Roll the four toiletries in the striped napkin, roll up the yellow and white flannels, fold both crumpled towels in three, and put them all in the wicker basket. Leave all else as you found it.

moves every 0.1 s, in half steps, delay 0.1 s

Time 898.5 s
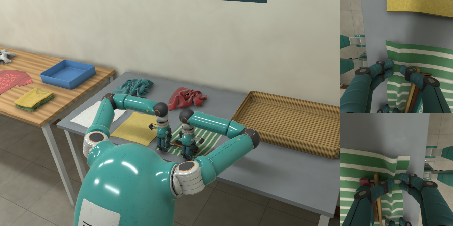C534 R498784572499600499450498414013t500485644i512515646m488516646e562732533 L468783590499600499550501587012t500515643i512486645m488486645e401728624

R502506499t500490502i500507502m500505501 Lt500508504i500492503m500492503
Rt500498501i500501501m500499500 Lt500503501i500498501m500498501
R503506501t500506498i500495498m500494498 Lt500495499i500505499m500505499
Rt500514495i500489496m500488496 Lt500488495i500511496m500511496
R500504500t500520492i500485494m500484494 Lt500486494i500512496m500512496
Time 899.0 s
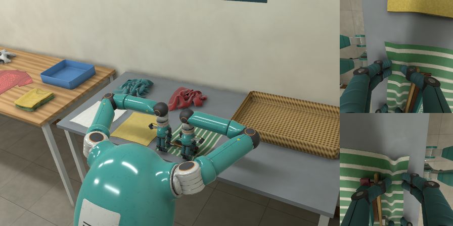C534 R498784572499600499450498414014t500484644i512516646m488515646e562732533 L468783590499600499550501587013t500515644i512485645m488485646e402728624

R500502500t500518491i500485494m500485494 Lt500485493i500513495m500513495
R500502500t500511495i500490497m500490496 Lt500491497i500508498m500508498
R500504500t500505498i500496500m500493498 L500502500t500496500i500504500m500504500
R500506500t500501501i500500502m500496500 L500504500t500502502i500500501m500500501
R500506500t500498503i500503503m500499501 L498506501t500504503i500499502m500499502
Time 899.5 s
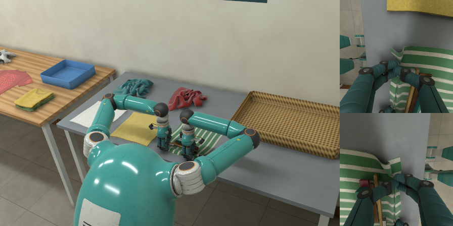C534 R498784572499600498450498414000t500497640i512503642m488507643e562732533 L468784590499600499550502587000t500502640i512495643m488496643e402728624

Rt500496503i500504502m500501501 Lt500505503i500498502m500498502
Rt500497502m500501501 Lt500505503i500498502
Rt500497502i500504502m500501502 Lt500506503i500496502m500496502
Rt500500501i500502501m500499501 L500506500t500507503i500495502
Rt500504498i500498499m500496499 Lt500503502i500498501m500498501
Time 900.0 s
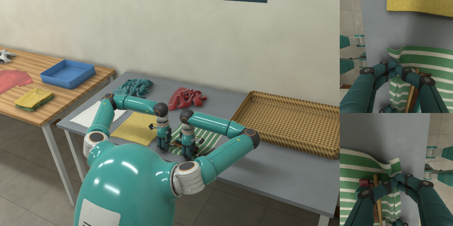C534 R498784572499600498450498414000t500495642i512505644m488506644e562732533 L468784590499600499550501587000t500507642i512494644m488495644e402728624

Rt500507497i500496499m500494498 Lt500498500i500501500m500501500
R500506500t500505498m500495499 L498504501t500494498i500504499m500504499
Rt500509496i500494498m500492497 Lt500490496i500507498m500507498
Rt500515492i500489495m500487494 Lt500484491i500513494m500513494
Rt500516491i500489495m500486494 L500506500t500484491i500513494m500513494
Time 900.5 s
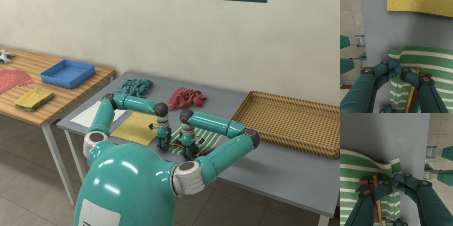C534 R498784572499600498450498414000t500498641i512502643m488505644e562732533 L468784590499600499550501587000t500502641i512497644m488498644e401728624

Li500513494m500512494
Ri500490495 Lm500512494
R503506501m500486494
Rt500514492i500490495m500486493 Lt500485491
hold
hold
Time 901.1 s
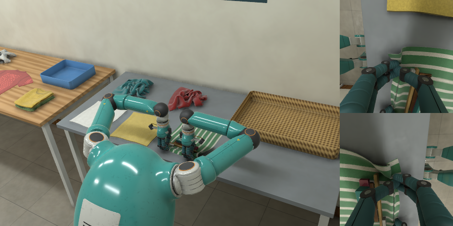C534 R498784572499600499450498414000t500499641i512501643m488505644e562732533 L468784590499600499550501587000t500502641i512498644m488499643e402728624

R503502501i500489495m500485493 L500502500m500512494
R503498501 L501498502498500501500
R501494502 L499492503i500512494
R501488502498500501500t500514491i500489494 L499488503498500501500i500512494
R501484502m500485492 L501484502496500502500m500512494
R501484502498500501500i500489494 L502484504
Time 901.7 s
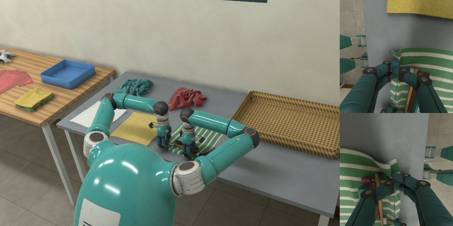C534 R498782572498600497450497414000t500500641i512501643m488504645e562731533 L468781590498600497550504587000t500499640i512500643m488501643e402727624

R501484502498500501500 L502484504498502501500t500487493
R501484502498500501500 L501484502498502501500
R501486502498500501500 L501486502498500501500
R501492502 L501492502t500487492i500511494m500512494
R500496500 L500496500i500512494
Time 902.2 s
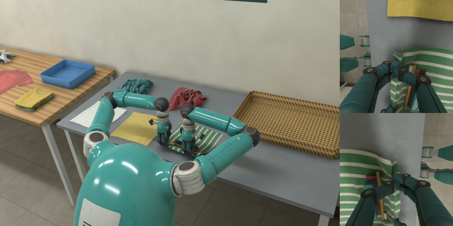C534 R498778573498600496450495414000t500500641i512501643m488504645e562729533 L469777591498600495550505586000t500498641i512500643m488501643e402726624

Lt500487492
L500500500
hold
Lt500486491m500513493
hold
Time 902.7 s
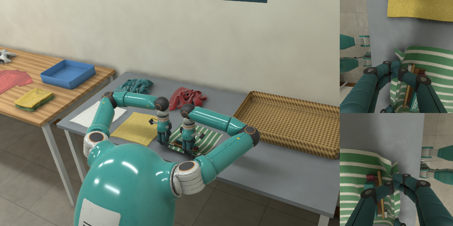C534 R498778573498600496450495414000t500500641i512501643m488504645e562729533 L469777591497600495550505586000t500499641i512501643m488501644e402726624

hold
R502498504498500501500 L501498502498500501500
R504494507496500502500 L503494505495500503500i500512494
R506490511493500504500 L507490508493500504500
R508488514491500505500 L508488511493500504500
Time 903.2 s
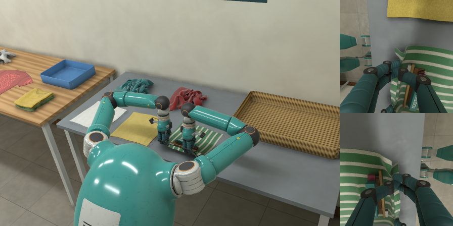C534 R499777574496600493450492414000t500500641i512501643m488504645e561729533 L469776592496600492550509586000t500499641i512501643m488501644e402726624

R509488516491500505500 L508488514494500506500
R509488516493500504500 L508490514493500504500
R509490516493500504500 L508490514491500505500
R510490518491500505500 L509490516491500505500
R511492517491500505500 L511492517491500505500
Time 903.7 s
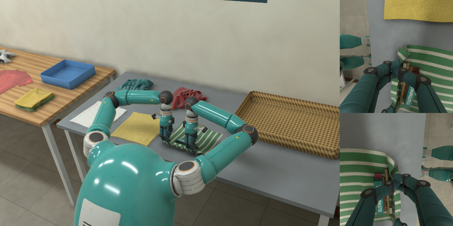C534 R502774578491598484450482415000t500500641i512501643m488504645e560729535 L472773596491598484549518585000t500499641i512502643m488501644e405725624

R510492518492500507500 L512494518491500505500
R510494518491500505500e496492505 L510494518491500505500
R510494519491500505500e491486509 L510494518491500505500
R510496519491500505500e491486509 L510496518492500507500e514494497
R512498518491500505500e491490509 L510498519492500507500e516488496
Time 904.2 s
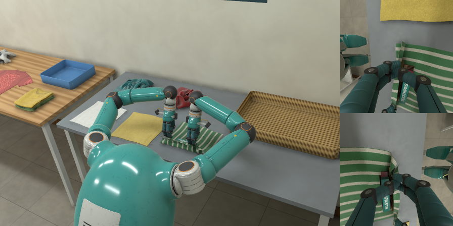C534 R504772583487596477451473417000t500500641i512501643m488504645e558727537 L474772600486596477548527583000t500499641i512502643m488501644e408726623

R509498513493500504500e492492507 L509500516493500504500e512488498
R504500507e497496504 L504500507e508500498
Le500500500
L500500500500500500500
L500500500
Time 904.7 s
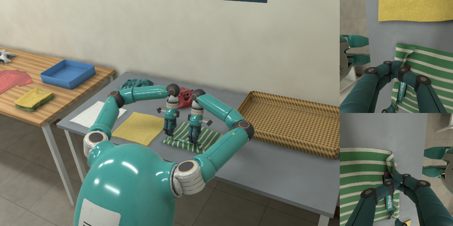C534 R505772584485595474452470418000t500500641i512501643m488504645e557725538 L475771602485595473548531582000t500499641i512502643m488501644e410724623

hold
L500500500
hold
hold
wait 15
L499500503502502499500t500487492i500510494m500511494
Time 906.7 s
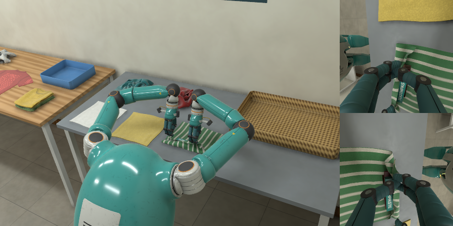C534 R505772584485595474452470418000t500500641i512501643m488504645e557726538 L475771602484595473548531582000t500499641i512502643m488501644e410724623

L497502504504504495500t500496498i500502498m500503498
L496504505508508493500t500509503i500491502m500491502
L494506506510510493500t500512504i500489503m500489503
L495506507511510492500t500517504i500485503m500486502
L495506507511510492500t500513505i500490503m500491502
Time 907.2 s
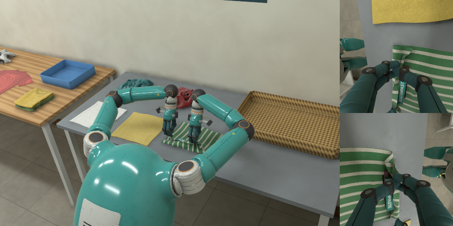C534 R505772584485595474452470418000t500500641i512501643m488504645e557726538 L474773604489598481555522580000t500503642i512496644m488494645e407724623

L495506507510510493500t500516504i500486502m500488501
L494506506510512493500t500506502i500495501m500495501
L494506506511512492500t500509500i500492500m500492500
L495506507511510492500t500504500i500496500m500496500
L496508505510508493500t500506500i500493500m500494500
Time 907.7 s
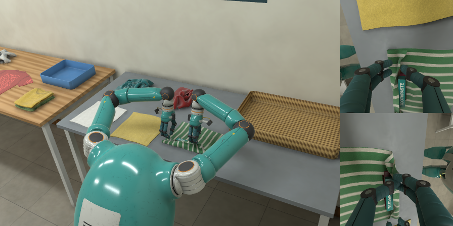C534 R505772584485595474452470418000t500500641i512501643m488504645e557726538 L473774606495600492564509576022t500520646i512482647m488481646e403724624

L496512505508508493500t500504500
L497514504
L499516503m500498500
L498518501502500499500
L500518500
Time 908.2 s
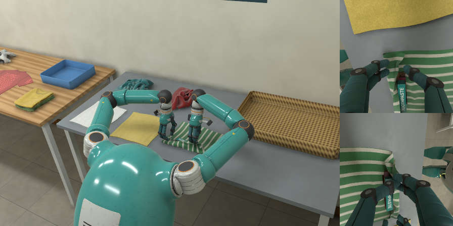C534 R505772584485595474452470418000t500500641i512501643m488504645e557726538 L472778607498600496567504574030t500524646i512477647m488477647e400726624

L500518500
L500518500
L500514500
L500510500502500499500
hold
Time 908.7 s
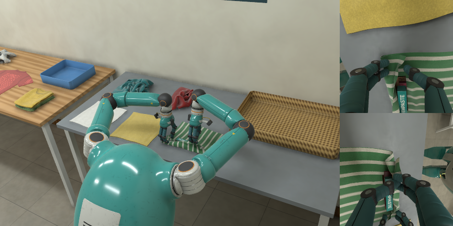C534 R505772584485595474452470418000t500500641i512501643m488504645e557726538 L472782607498600497567503574030t500524646i512477647m488477647e400728624

L500502500
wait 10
Lt500498500i500501500m500501500
Lt500492498i500506499m500505499
Lt500496500i500504500m500504500
Lt500491497i500507498m500507498
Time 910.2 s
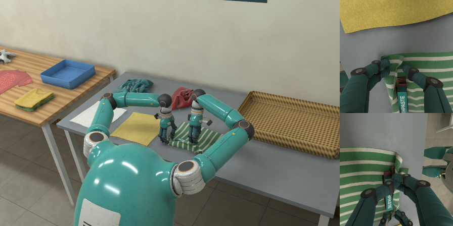C534 R505772584485595474452470418000t500500641i512501643m488504645e557726538 L472782607498600497567503574022t500519645i512480646m488480646e400728624

Lt500501501i500500501m500500501
Lm500500501
Lt500500502i500502501m500502501
Lt500496499i500504499m500503499
Lt500499500i500502500m500501500
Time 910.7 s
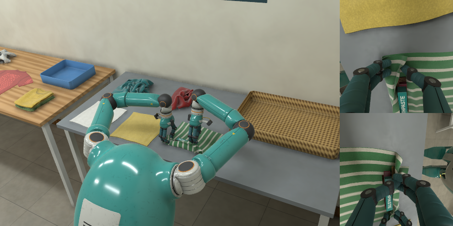C534 R505772584485595474452470418000t500500641i512501643m488504645e557726538 L472782607498600497567503574017t500517645i512483647m488483646e400728624

Lt500499500i500501500m500501500
Lt500497500i500504500m500504500
hold
Lt500494498i500505498m500505499
Lt500485494i500512496m500511496
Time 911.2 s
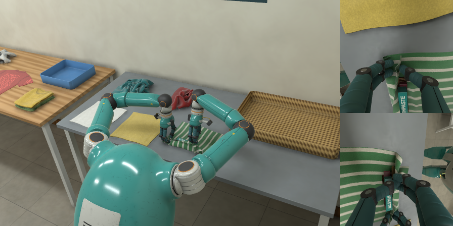C534 R505772584485595474452470418000t500500641i512501643m488504645e557726538 L472782607498600497567503574009t500513645i512488646m488487646e400728624

Lt500478488i500517492m500517492
Lt500480490i500516493m500516493
Li500513494m500514494
hold
hold
Lt500485491i500513494
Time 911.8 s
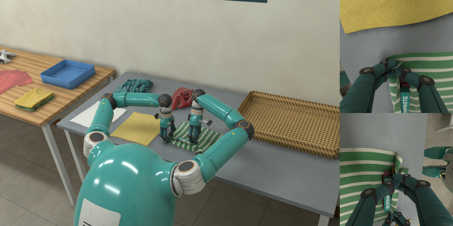C534 R505772584485595474452470418000t500500641i512501643m488504645e557726538 L472782607498600497567503574000t500504642i512495644m488493644e400728624

hold
Lm500515493
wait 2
L499496498498498501500
L501490497495496503500
L500484496494492506500
L499482494492490507500
L499480494490490507500t500484491
